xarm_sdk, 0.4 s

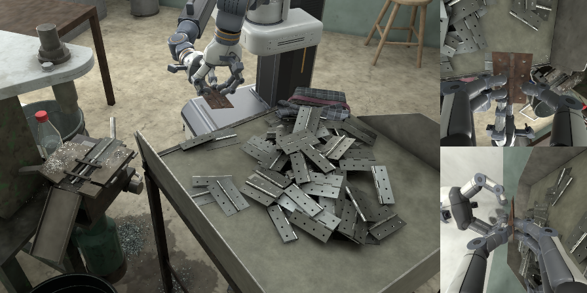R 429 581 161, -2 100 -2, 23 -2 -97, 0, tips 0 -7 145, 12 5 146, -12 6 145. L 446 629 176, 17 -7 -98, 98 1 17, 21, tips 0 20 129, 12 -18 130, -12 -17 130. Camera 778 1414 731, -31 -70 -65, -91 40 0
right.set_servo_cartesian([429.2, 580.6, 161.0, -91.3, -13.2, 1.6])
right.set_gripper_position(0)
right.move_thumb(0.0, -7.0, 145.0)
right.move_index(11.5, 5.5, 146.3)
right.move_middle(-11.5, 5.6, 145.5)
left.set_servo_cartesian([445.7, 628.8, 175.9, 170.0, 4.0, 90.0])
left.set_gripper_position(141)
left.move_thumb(0.0, 20.4, 129.3)
left.move_index(11.5, -17.9, 130.4)
left.move_middle(-11.5, -17.4, 130.0)

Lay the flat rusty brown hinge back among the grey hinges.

right.set_servo_cartesian([429.2, 580.7, 161.1, -91.2, -13.2, 1.5])
right.move_thumb(0.0, 21.1, 127.0)
right.move_index(11.5, -18.5, 132.3)
right.move_middle(-11.5, -15.2, 133.8)
left.set_servo_cartesian([444.4, 628.3, 162.7, 170.0, 4.2, 90.1])
left.set_gripper_position(109)
left.move_thumb(0.0, 17.7, 129.6)
left.move_index(11.5, -16.8, 130.4)
left.move_middle(-11.5, -17.4, 130.3)
